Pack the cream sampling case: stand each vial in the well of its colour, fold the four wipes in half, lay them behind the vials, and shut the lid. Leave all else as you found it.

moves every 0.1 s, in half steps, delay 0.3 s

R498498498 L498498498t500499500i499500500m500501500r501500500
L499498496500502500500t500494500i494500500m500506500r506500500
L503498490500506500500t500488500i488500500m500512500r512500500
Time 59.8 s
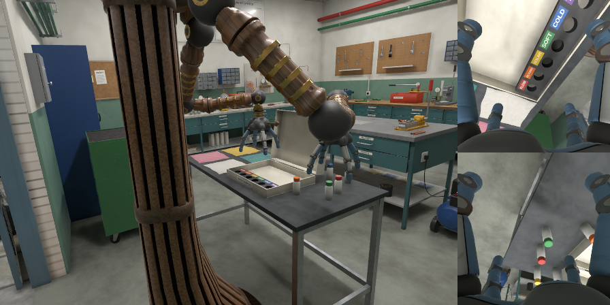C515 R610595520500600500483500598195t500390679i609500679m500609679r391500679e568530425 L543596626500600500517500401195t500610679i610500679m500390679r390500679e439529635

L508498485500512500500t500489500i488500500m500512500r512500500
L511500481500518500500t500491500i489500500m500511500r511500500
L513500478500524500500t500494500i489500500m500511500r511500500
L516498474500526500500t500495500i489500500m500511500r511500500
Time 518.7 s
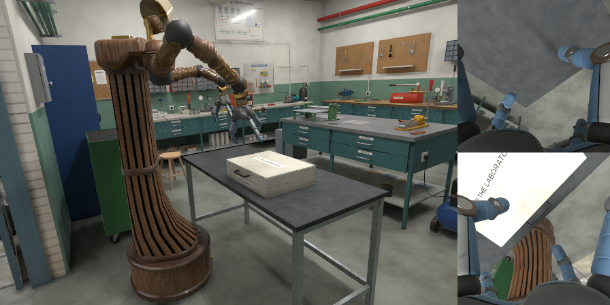C515 R524575604512599506410513458110t500435679i644500659m500565679r354500658e456454532 L490571761500600499413500452109t500565679i644500660m500436679r354500658e438477848

R498494500
hold
hold
hold
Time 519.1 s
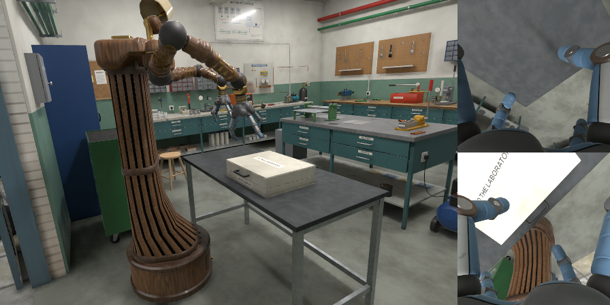C515 R524571602512599506410514458110t500435679i644500659m500565679r354500658e451456529 L490571761500600499413500452109t500565679i644500660m500436679r354500658e438477848

hold
hold
hold
hold
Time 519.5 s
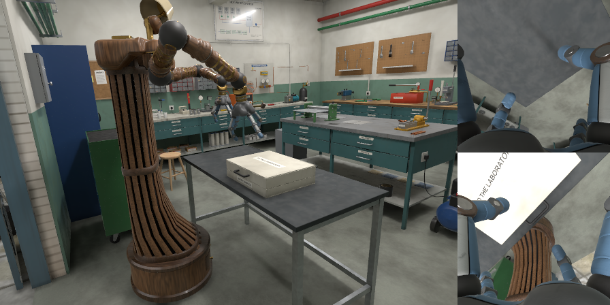C515 R524571602512599506410514458110t500435679i644500659m500565679r354500658e451455529 L490571761500600499413500452109t500565679i644500660m500436679r354500658e438477848

hold
hold
hold
hold
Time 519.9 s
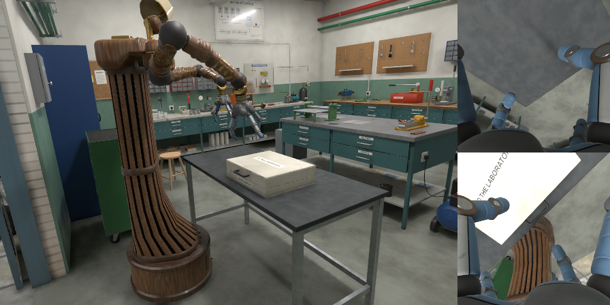C515 R524571602512599506410514458110t500435679i644500659m500565679r354500658e451455529 L490571761500600499413500452109t500565679i644500660m500436679r354500658e438477848

L498500502
hold
hold
L498498502
done
